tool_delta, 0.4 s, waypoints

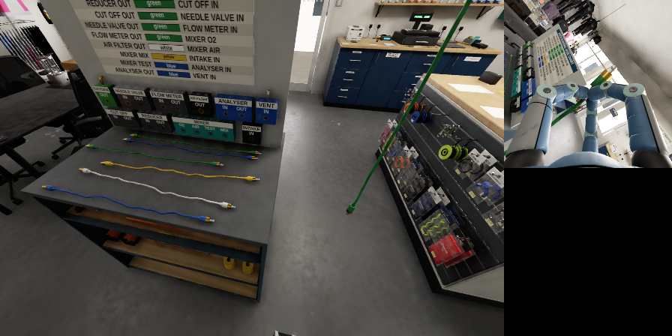R 271 -119 338, -71 -16 68, 65 -51 56, 0, tips 0 -6 134, 7 4 128, -4 10 135. Base. Head 12 44. Camera 543, 0 69 72, 100 0 0

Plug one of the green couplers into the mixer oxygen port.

R500500500500500500515t500520482i484490485m522479472 B484527476
